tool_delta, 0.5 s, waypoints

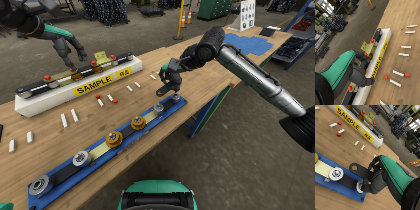R 48 296 345, 0 100 1, -63 -1 77, 19, tips 17 23 108, 17 69 109, 6 45 64, -10 43 57, -21 42 51. L -305 206 383, 0 100 1, 0 1 -100, 53, tips 15 -12 124, 24 -81 125, 7 -80 125, -10 -40 66, -22 -39 60. Base. Head 0 40. Camera 389, 0 77 64, 100 0 0

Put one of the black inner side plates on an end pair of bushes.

R536468506500500499485t501514495i502486494m500500500r500500500l500500500 L500500500500500500499t500501500i500500500m500500500r500500499l500500500
